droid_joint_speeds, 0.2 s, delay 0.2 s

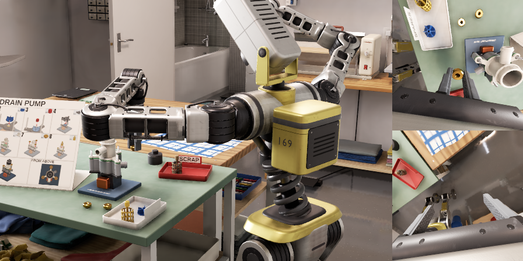R joints 144 63 -112 95 -63 115 -146, 370 -350 360, 0 0 -100, 0 -100 0, 110. L joints 90 52 -78 110 -86 101 151, 416 214 172, 1 0 -100, 100 4 1, 23. Torso joints 445. Base. Camera -962 1222 704, 71 -65 -27, -68 -74 0

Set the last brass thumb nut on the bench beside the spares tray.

[0.00, 0.00, 0.00, 0.00, 0.00, 0.00, 0.00, 0.00, -0.45, 0.04, -0.25, 0.26, -0.53, -0.39, -0.02, 1.00, 0.000, 0.000, 0.000, 0.00]
